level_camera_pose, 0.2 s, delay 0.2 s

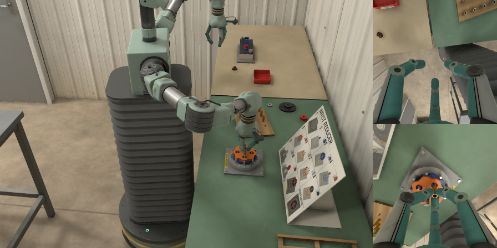R 215 994 1182, -1 100 1, -100 -1 2, 6, tips 0 -11 146, 10 5 146, -10 6 146. L 137 769 1786, 0 100 0, 25 0 -97, 45, tips 0 31 147, 27 -15 147, -27 -15 147. Base. Camera 1965, -2 59 81, 100 4 0
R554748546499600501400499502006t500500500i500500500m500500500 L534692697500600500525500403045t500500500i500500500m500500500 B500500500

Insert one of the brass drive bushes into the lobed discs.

R554751545499600501400499502000t500511494i487492492m513492492 Lm500501500
